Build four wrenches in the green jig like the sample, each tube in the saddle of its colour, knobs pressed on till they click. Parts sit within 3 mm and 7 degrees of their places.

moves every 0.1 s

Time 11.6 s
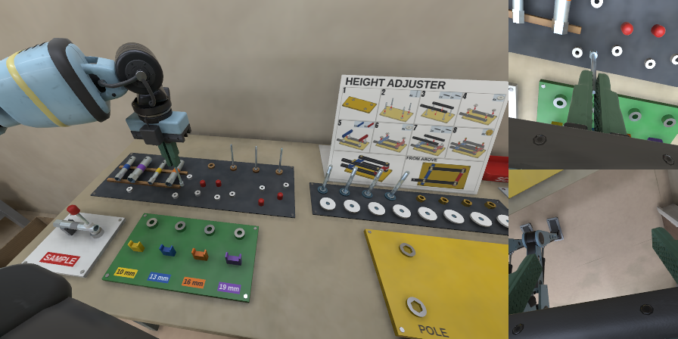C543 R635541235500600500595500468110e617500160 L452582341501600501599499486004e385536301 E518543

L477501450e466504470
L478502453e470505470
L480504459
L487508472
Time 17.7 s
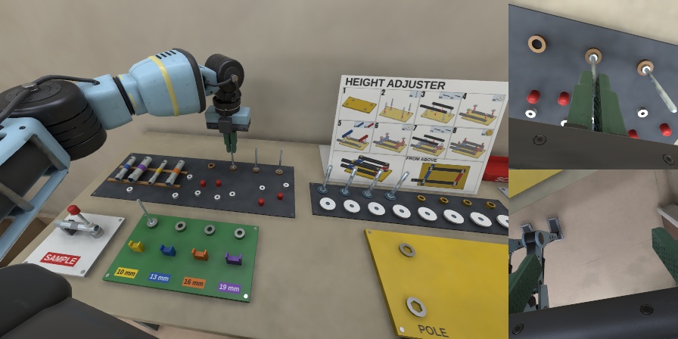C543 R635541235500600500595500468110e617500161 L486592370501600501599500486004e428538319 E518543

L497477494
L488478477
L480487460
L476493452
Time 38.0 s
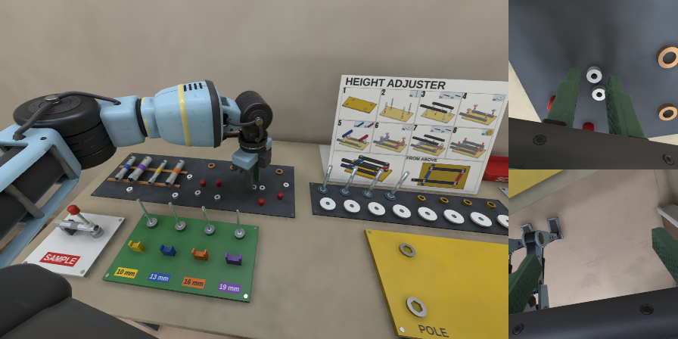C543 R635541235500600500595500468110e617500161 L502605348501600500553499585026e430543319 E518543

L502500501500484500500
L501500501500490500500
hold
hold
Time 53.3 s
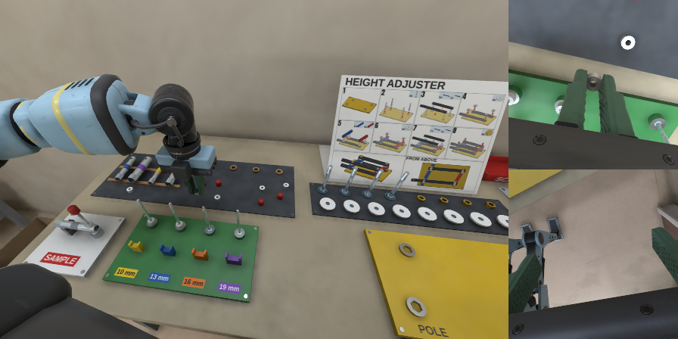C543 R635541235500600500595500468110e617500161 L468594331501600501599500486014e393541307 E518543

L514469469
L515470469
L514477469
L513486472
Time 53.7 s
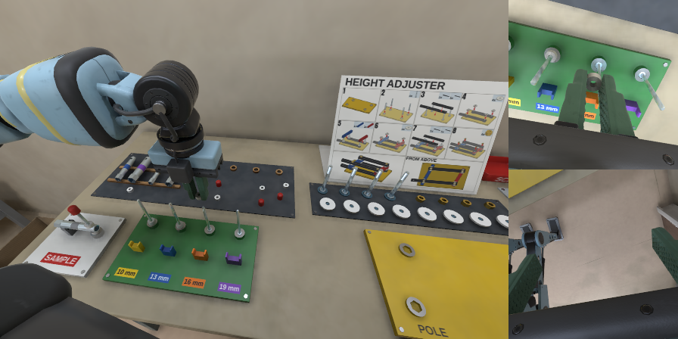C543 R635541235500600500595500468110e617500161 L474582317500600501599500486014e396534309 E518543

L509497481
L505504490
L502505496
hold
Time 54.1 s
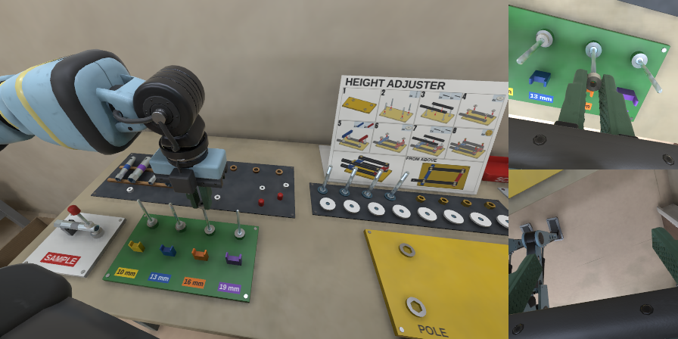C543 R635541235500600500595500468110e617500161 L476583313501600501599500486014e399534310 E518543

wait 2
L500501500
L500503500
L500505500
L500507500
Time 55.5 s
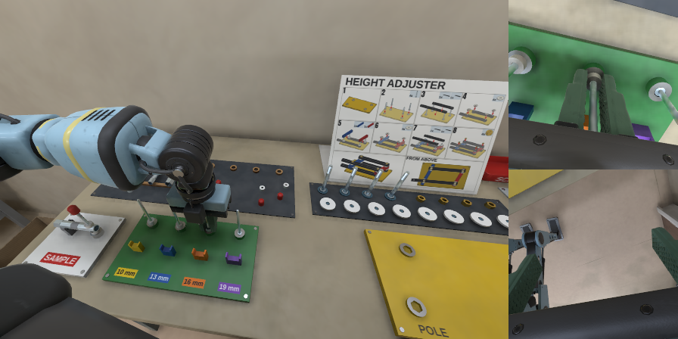C543 R635541235500600500595500468110e617500160 L476605313501600500599499486014e399543310 E518543

L500503500
hold
hold
L500500500500500500516
hold
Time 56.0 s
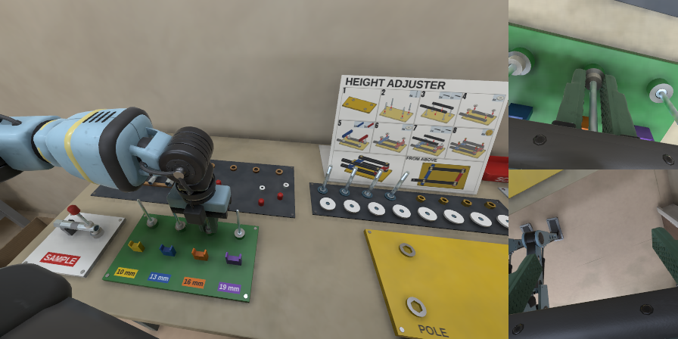C543 R635541235500600500595500468110e617500161 L476605313501600501599499486024e399544310 E518543

hold
hold
L501496506
L502489516
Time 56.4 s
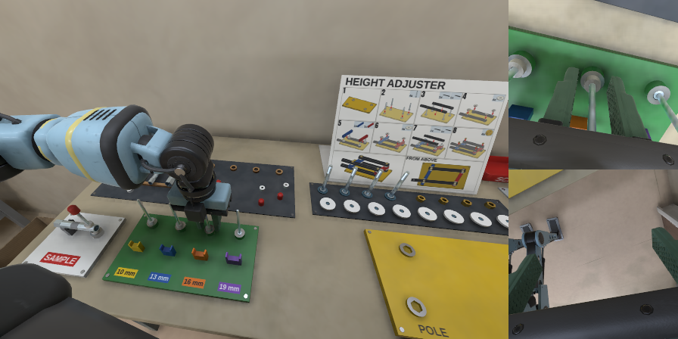C543 R635541235500600500595500468110e617500161 L477604315501600501599499486030e399543310 E518543

L510486526
L522489534
L534494536500500500497
L543499532500500500497e544496515
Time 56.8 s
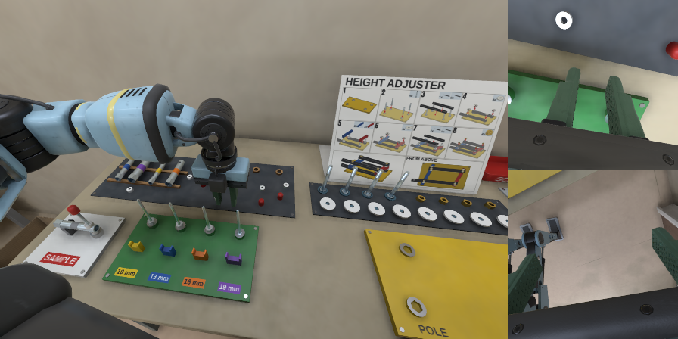C543 R635541235500600500595500468110e617500160 L488600329501600500599499486027e409542315 E518543

L547501527
L547501526
L548502526
L548501527
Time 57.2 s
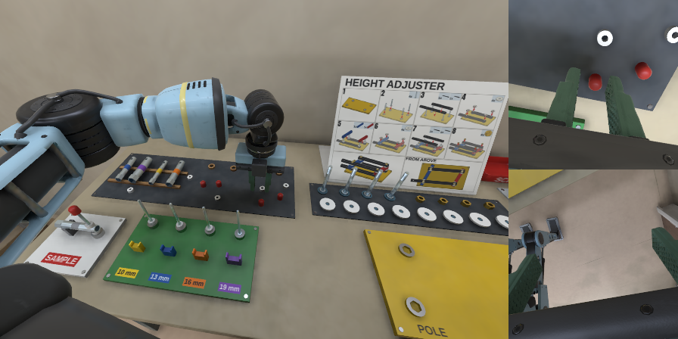C543 R635541235500600499595500468110e617500161 L509601341500600500599500486027e432542319 E518543

L546502526
L543504524
L533508518
L518512510
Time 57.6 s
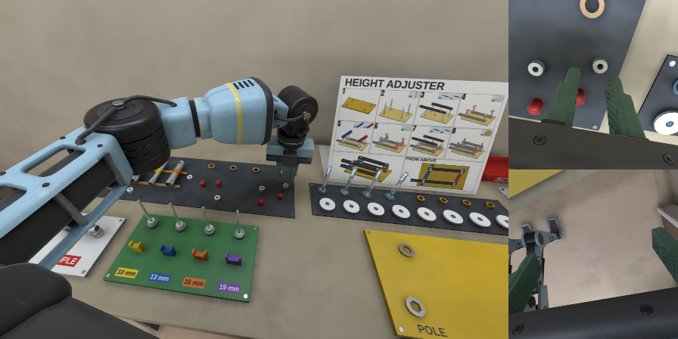C543 R635541235500600499595500468110e617500161 L526604349500600500599500486027e454544318 E518543

L507511504
hold
hold
hold
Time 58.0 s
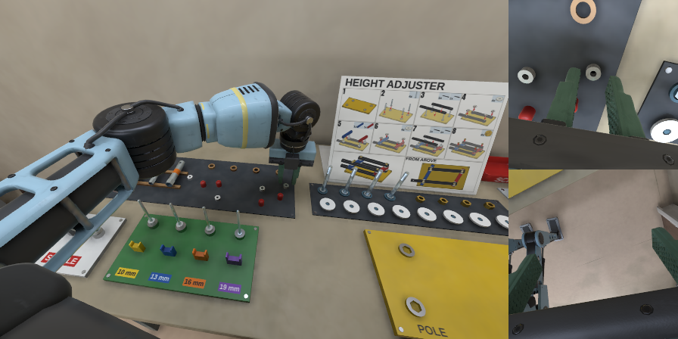C543 R635541235500600500595500468110e617500161 L527606350500600500599500486027e456546317 E518543

L500507501
L500513501
L500513500
L500508500
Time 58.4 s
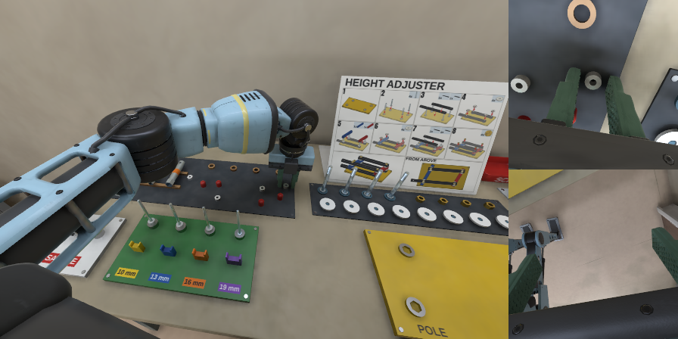C543 R635541235500600500595500468110e617500161 L527610350500600501599500486027e456548317 E518543

hold
L500501500
L500500500500500500473
hold
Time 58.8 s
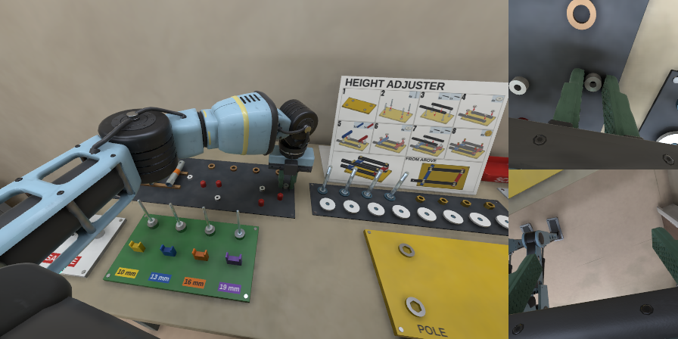C543 R635541235500600500595500468110e617500161 L527611350500600501599500486016e456548317 E518543

hold
hold
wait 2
L497491496
L493481491
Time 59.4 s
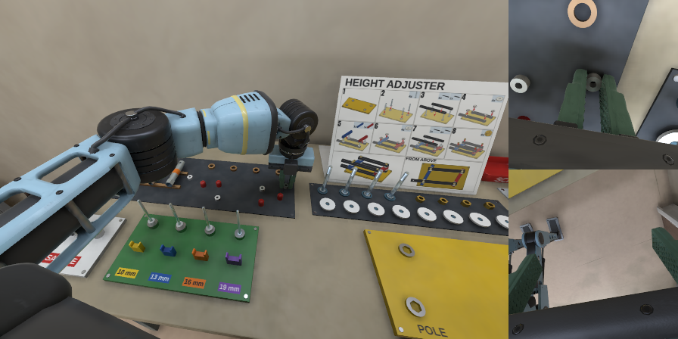C543 R635541235500600500595500468110e617500160 L526609349500600501599500486015e455548317 E518543

L484476481
L476476471
L473476467
L472476466e463484501
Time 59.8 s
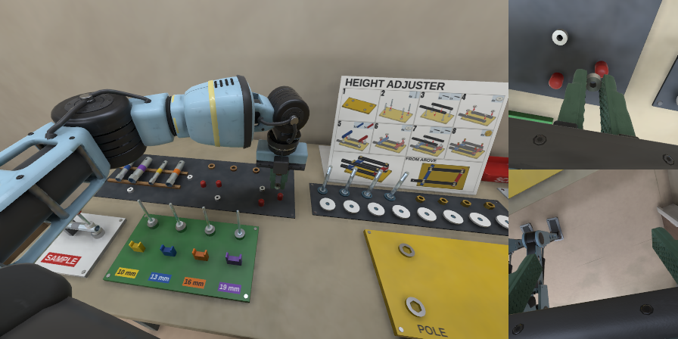C543 R635541235500600500595500468110e617500161 L517598338501600501599499486015e441542319 E518543

L473477466e466484499
L473477465e468485497
L473476466e470486496
L473477466
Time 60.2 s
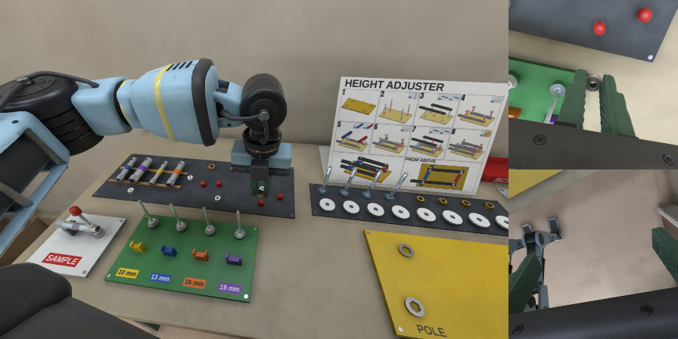C543 R635541235500600500595500468110e617500161 L505588324501600501599499486015e427535318 E518543

L474483467
L477487472
L484497481
L492504489
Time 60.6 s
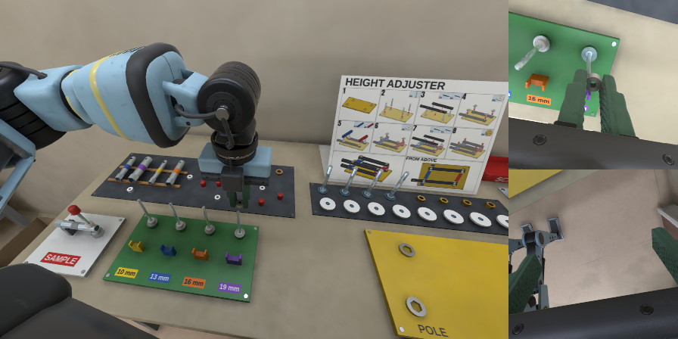C543 R635541235500600500595500468110e617500161 L495582312501600501599499486015e417532316 E518543

L497505495
hold
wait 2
L500501500
L500502501
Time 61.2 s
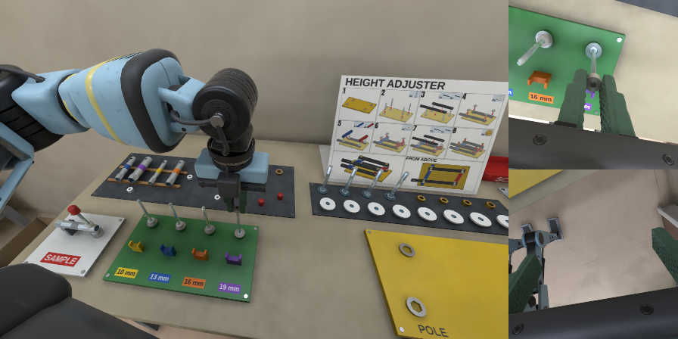C543 R635541235500600500595500468110e617500161 L494583310501600500599499486015e416533316 E518543

L500504501
L500507500
L500513499
L500520500
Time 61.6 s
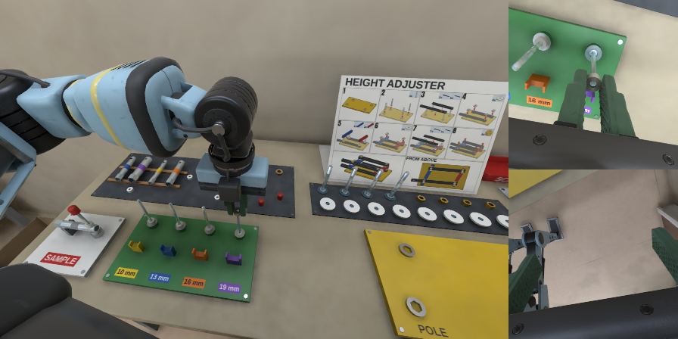C543 R635541235500600500595500468110e617500161 L494587310501600500599499486015e416535316 E518543

L500530500
L500537500e500515501
L500533500
L500525500
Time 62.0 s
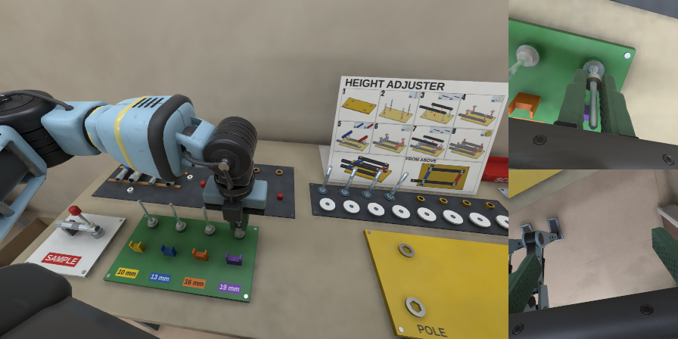C543 R635541235500600500595500468110e617500161 L494602311501600500599499486015e417542317 E518543

L500516500
L500508500
hold
hold
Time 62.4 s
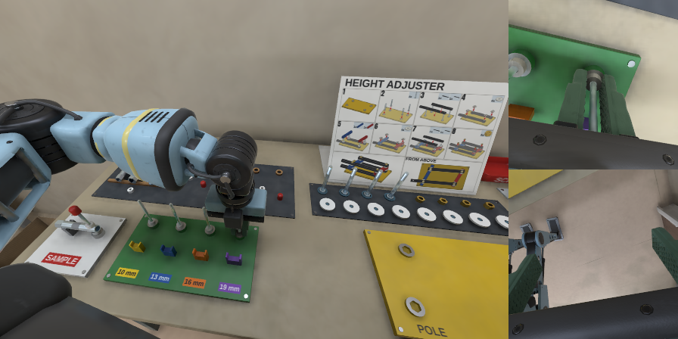C543 R635542235500600500595500468110e617500161 L494606311501600500599499486015e417544317 E518543

L500500500500500500515
hold
hold
hold
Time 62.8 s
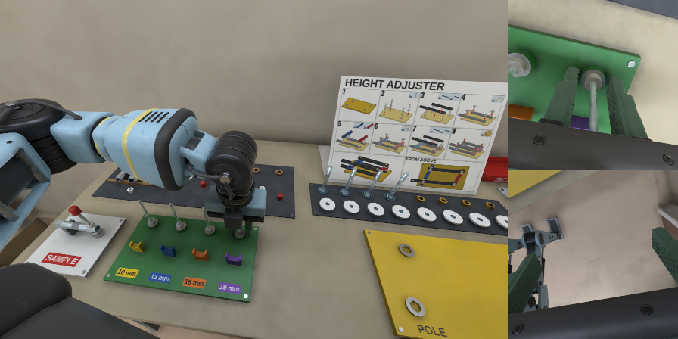C543 R635541235500600500595500468110e617500161 L494606311501600500599499486030e417544317 E518543

L500499502
L501492511
L500486522
L489486532
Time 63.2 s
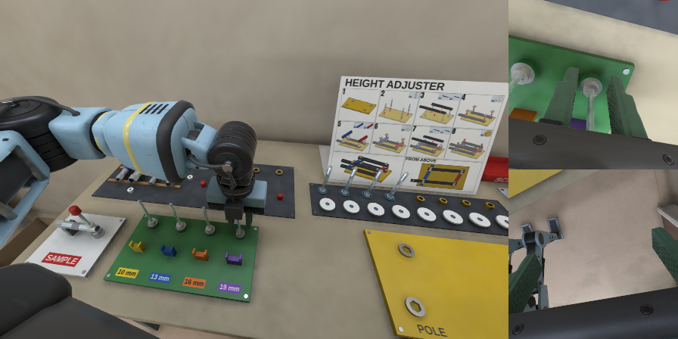C543 R635541235500600500595500468110e617500161 L494603316501600500599499486030e416543317 E518543

L475490537500500500495
L463495535
L456498531
L454498529e465499485
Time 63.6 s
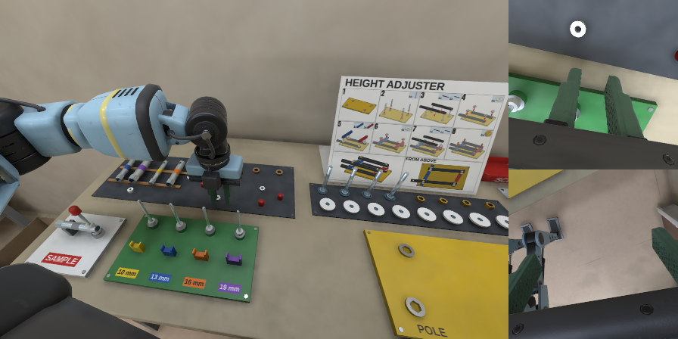C543 R635541235500600500595500468110e617500161 L480600331501600500599499486025e404543313 E518543

L454498528e470496485
L454498528
L454498529
L454500529
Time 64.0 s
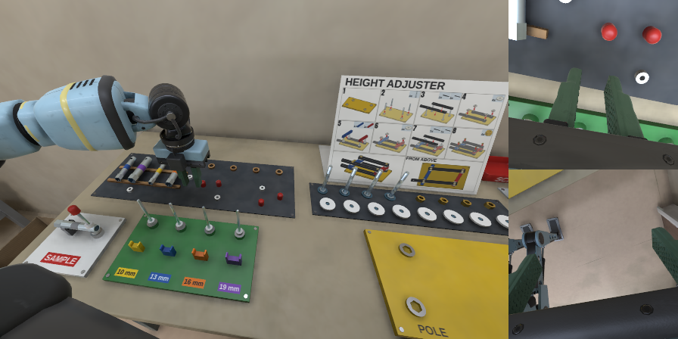C543 R635541235500600500595500468110e617500161 L459599344501600501599499486025e391542306 E518543

L455499529
L454499528
L455499528
L459502526
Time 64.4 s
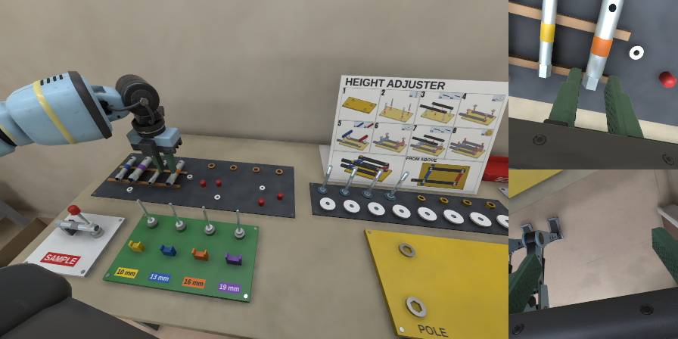C543 R635541235500600500595500468110e617500161 L439598357500600501599500486025e384543301 E518543

L465507522e496500497
L480512513
L494514504501500500500
L500510500
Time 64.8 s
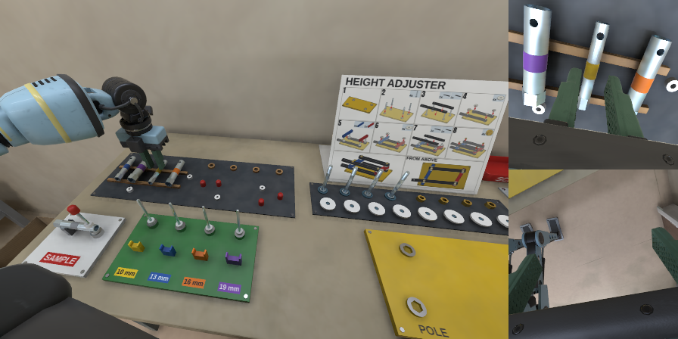C543 R635541235500600500595500468110e617500160 L429603363500600501599500486025e383543300 E518543

hold
hold
hold
L499503500
L497508499
